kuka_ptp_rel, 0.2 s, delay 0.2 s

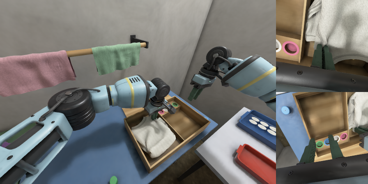R joints 112 42 -63 78 -88 107 -173, 575 -285 164, -10 19 -98, -48 85 21, 31. L joints 117 -7 -94 61 89 -85 -81, 540 -90 43, 1 0 -100, -51 86 0, 3. Torso joints 367. Base. Head 0 38. Camera 214 0 481, 79 0 -61, 0 -100 0

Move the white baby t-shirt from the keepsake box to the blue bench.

R: PTP_REL {A1 1.88, A2 0.31, A3 -3.19, A4 -0.08, A5 1.64, A6 -1.15, A7 1.25}
L: PTP_REL {A1 0.96, A2 1.01, A3 0.77, A4 2.25, A5 0.19, A6 -0.18, A7 2.73}
L: GRIP(0.0)
